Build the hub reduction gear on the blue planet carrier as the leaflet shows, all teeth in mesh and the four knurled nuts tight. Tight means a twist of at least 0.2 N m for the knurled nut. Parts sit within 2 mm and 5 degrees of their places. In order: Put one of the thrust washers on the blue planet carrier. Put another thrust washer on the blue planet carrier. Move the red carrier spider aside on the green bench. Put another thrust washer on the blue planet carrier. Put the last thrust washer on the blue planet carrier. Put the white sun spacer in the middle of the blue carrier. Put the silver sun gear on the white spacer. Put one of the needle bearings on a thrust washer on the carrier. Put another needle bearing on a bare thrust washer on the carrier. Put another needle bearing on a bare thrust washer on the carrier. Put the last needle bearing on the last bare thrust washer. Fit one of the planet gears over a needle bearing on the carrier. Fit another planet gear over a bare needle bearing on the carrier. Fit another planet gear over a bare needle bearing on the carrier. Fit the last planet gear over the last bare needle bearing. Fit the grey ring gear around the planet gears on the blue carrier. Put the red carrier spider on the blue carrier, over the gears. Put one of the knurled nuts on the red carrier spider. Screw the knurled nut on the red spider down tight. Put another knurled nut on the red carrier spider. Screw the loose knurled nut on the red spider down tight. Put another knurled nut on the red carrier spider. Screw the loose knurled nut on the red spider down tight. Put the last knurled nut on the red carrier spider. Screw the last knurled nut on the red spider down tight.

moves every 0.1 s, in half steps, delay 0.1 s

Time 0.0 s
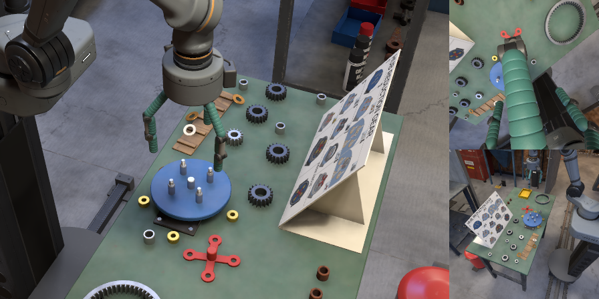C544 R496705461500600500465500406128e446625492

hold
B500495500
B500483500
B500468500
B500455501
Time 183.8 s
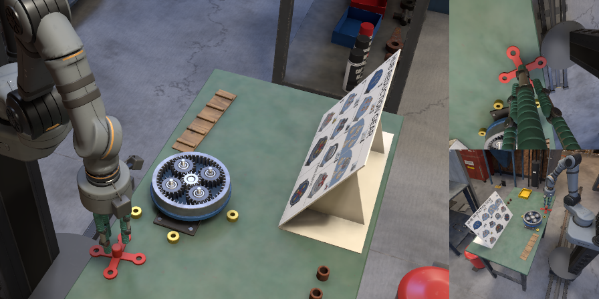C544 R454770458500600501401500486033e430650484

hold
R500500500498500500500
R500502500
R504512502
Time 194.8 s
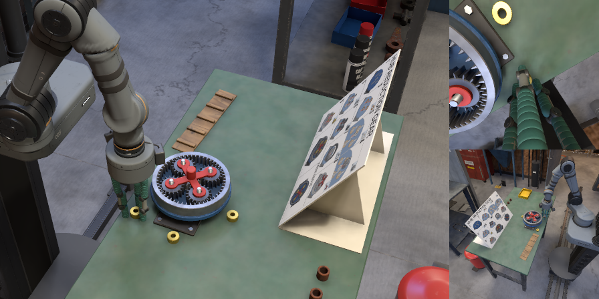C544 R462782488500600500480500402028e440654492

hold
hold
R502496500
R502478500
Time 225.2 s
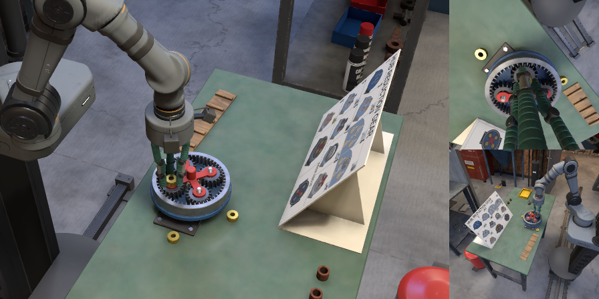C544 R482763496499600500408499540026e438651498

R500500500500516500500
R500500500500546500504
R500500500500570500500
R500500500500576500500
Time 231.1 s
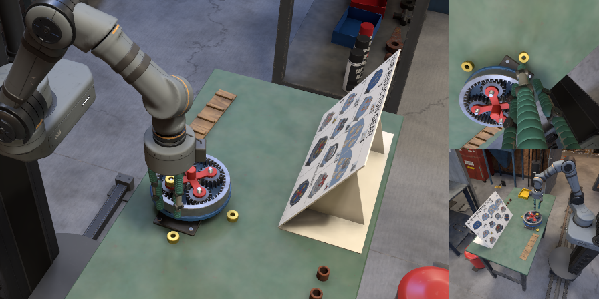C544 R484762475500600500459500409034e438655487

R502516482500412500500
R500518486500412500500
R500520490500414500500
R502522492500414500500
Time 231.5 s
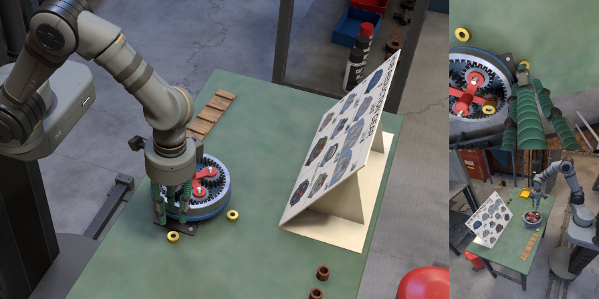C544 R484766471500600500523500403034e439657485

R502518494500432500500
R500508498500468500500
R498500500500492500500
hold
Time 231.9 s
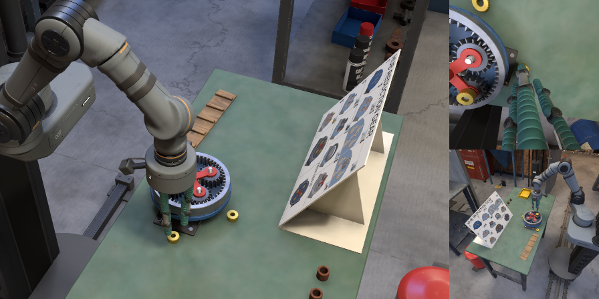C544 R485770470500600500564500424034e441658484

R500500500
hold
hold
R502502500
hold
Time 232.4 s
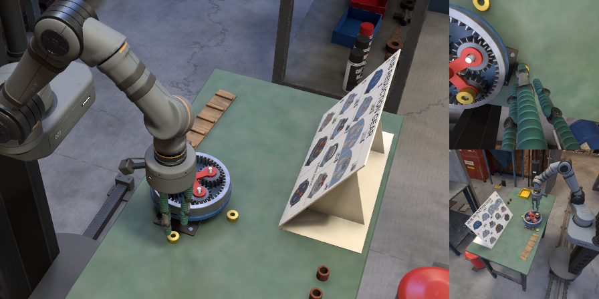C544 R485770470500600500565500424034e441658484

hold
hold
hold
R498514500500500500503
R500530500500500500503
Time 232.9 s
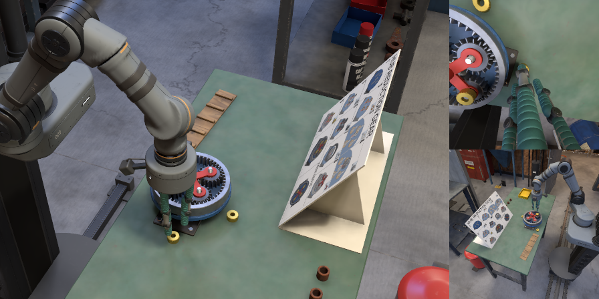C544 R485770470500600500565500424034e441659484

R502544502500500498497
R502548502
R500540500
R500528500
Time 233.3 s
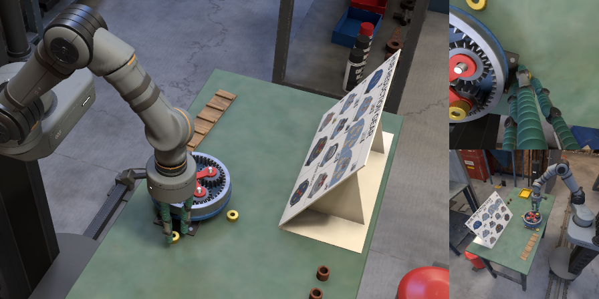C544 R485778471500600500565500424032e445662482

hold
R500504500500500500488
hold
hold
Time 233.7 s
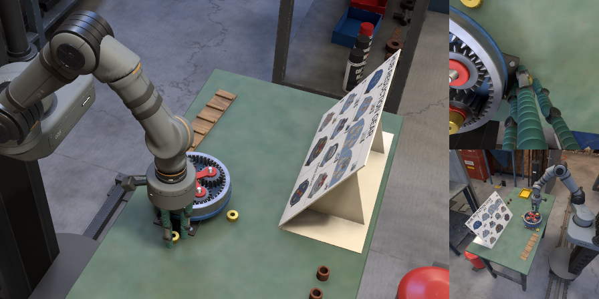C544 R485782471500600500565500424028e447664482

hold
hold
hold
R500496500
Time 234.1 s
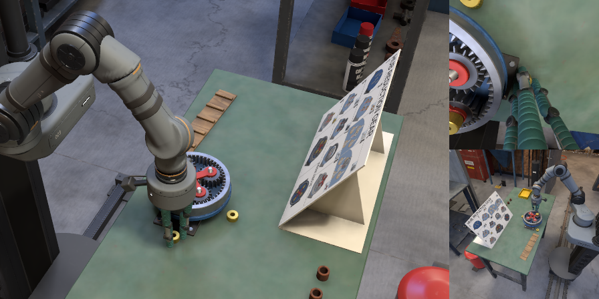C544 R485782471500600500565500424025e447664482

R500476500
R502454502500498500500
R504432508500490500500
R506420514500476500500
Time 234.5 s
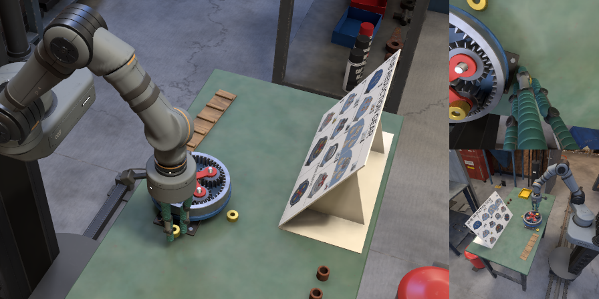C544 R485775471501600500566500425025e445661483

R512420522500450502500
R517430532500426502500
R525446544498414502500
R529460555500414502500
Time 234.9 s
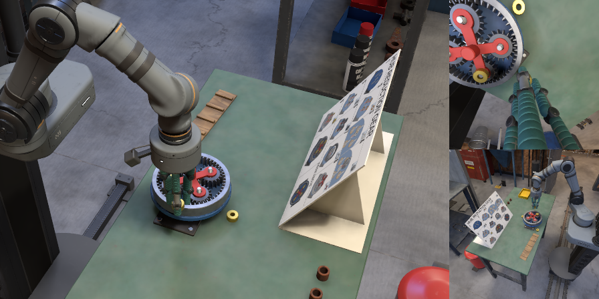C544 R488759476501600500591499458025e438655488

R533472563500414502500
R537482565500414500500
R539490567500414500500
R537498569500416502500
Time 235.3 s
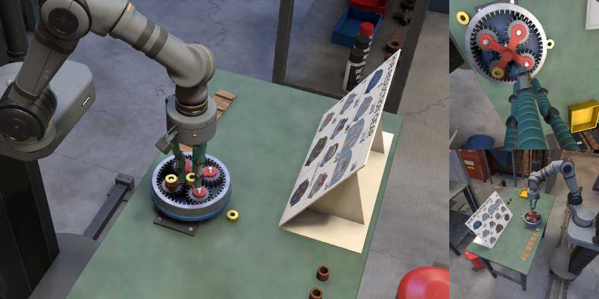C544 R495753490500600500598500522025e441654494

R535508567500416500500
R533516563500416500500e530520525
R523528546502424500500e528520517
R513538526502438498500
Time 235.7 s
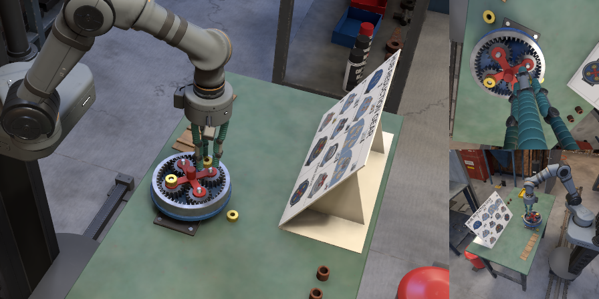C544 R503755504499600499566502575025e449657501

R506528512502466498500
hold
R498498500500498500500
hold
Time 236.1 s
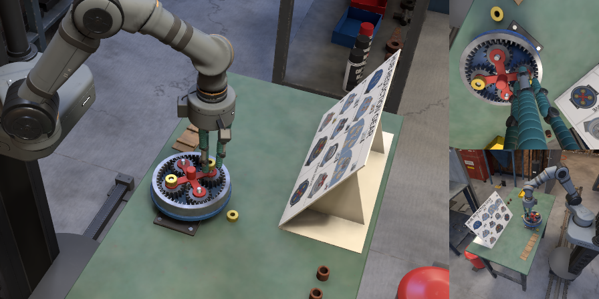C544 R504760507500600500548500588025e452659502

R502500500500500500500
hold
R502500498
R504502496
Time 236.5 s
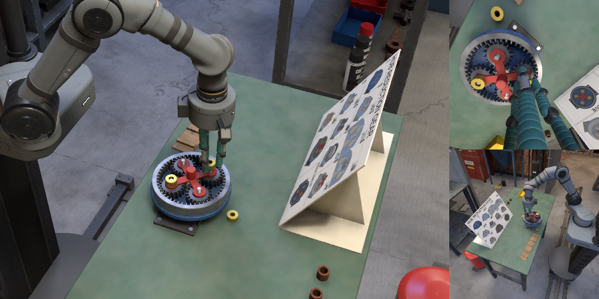C544 R504760507500600500547500588025e452659502

hold
hold
hold
hold
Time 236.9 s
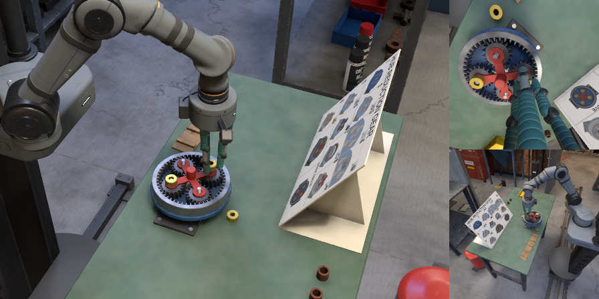C544 R504760506500600500547500588025e453659502

hold
R500506500
R500512500500508500500
R500510502500550500500
R502504500500594498500
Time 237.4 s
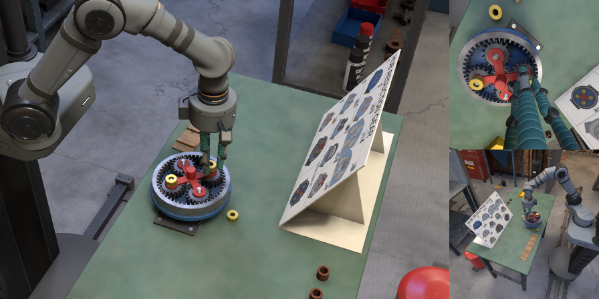C544 R504762506499600500550500587025e453659502

R502502500500614500500
R502500500500618500500
R502500500500620500500
R502500500500618500500
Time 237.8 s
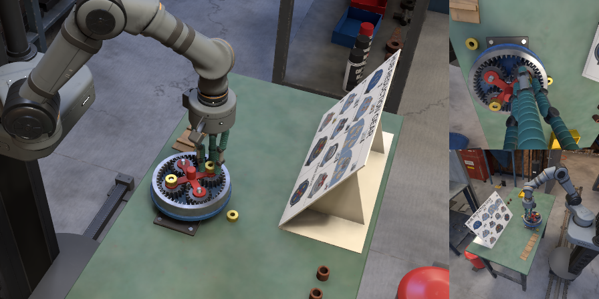C544 R504762506500600500597500526025e453659502

R504500500500618500500
R504500500500618500500e498504498
R504500500500620498500
R504500500500618498500
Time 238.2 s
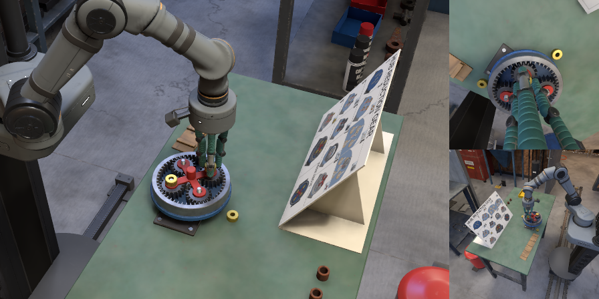C544 R504762506499600500581501441025e454659502

R504500500500618500500
R504500500500618500500
R504500500500618498500
R504500498500620498500
